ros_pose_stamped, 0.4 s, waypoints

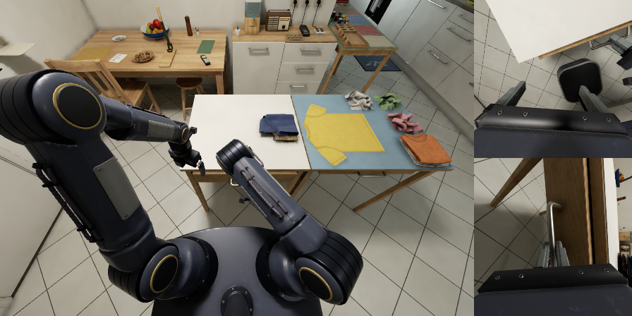R 433 -55 737, 73 34 -59, 63 1 78, 12. L 415 195 942, 0 0 -100, -42 -91 0, 110. Base. Head 0 56. Camera 43 1 1571, 56 0 -83, 0 -100 0
right_pose: {position: {x: 0.4334, y: -0.0546, z: 0.7367}, orientation: {x: 0.574, y: 0.683, z: 0.409, w: 0.188}}
right_gripper: {position: 0.0119}
left_pose: {position: {x: 0.4147, y: 0.1952, z: 0.9415}, orientation: {x: 0.976, y: -0.216, z: -0.001, w: 0.000}}
left_gripper: {position: 0.1095}
base: {forward: 0.0000, left: 0.0000, turn_left: 0.000}
head: {pan: -0.001, tilt: 0.979}

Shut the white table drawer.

right_pose: {position: {x: 0.4573, y: -0.0541, z: 0.7375}, orientation: {x: 0.551, y: 0.666, z: 0.447, w: 0.230}}
right_gripper: {position: 0.0086}
left_pose: {position: {x: 0.4148, y: 0.1952, z: 0.9414}, orientation: {x: 0.976, y: -0.216, z: -0.001, w: 0.000}}
